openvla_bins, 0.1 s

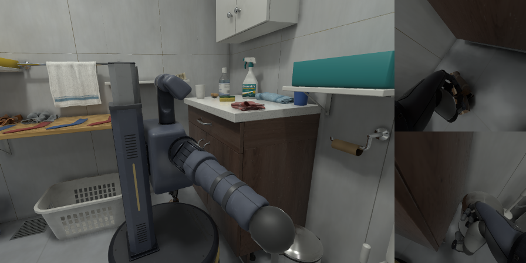R 264 444 894, -14 72 68, 94 -11 31, 16, tips 17 25 107, 17 68 108, 7 44 74, -10 40 66, -22 39 59. L -162 508 1444, 2 99 14, -8 15 -99, 0, tips 17 -38 106, 20 -54 107, 7 -45 62, -10 -43 56, -22 -42 51. Base. Camera 1000, -3 -97 -26

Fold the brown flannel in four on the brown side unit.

128 128 128 128 128 128 44 128 128 128 128 128 128 128 128 128 128 128 128 128 128 128 129 127 129 127 131 129 1 128 128 128 128 128 128 128 128 128 128 128 128 128 128 128 128 128 128
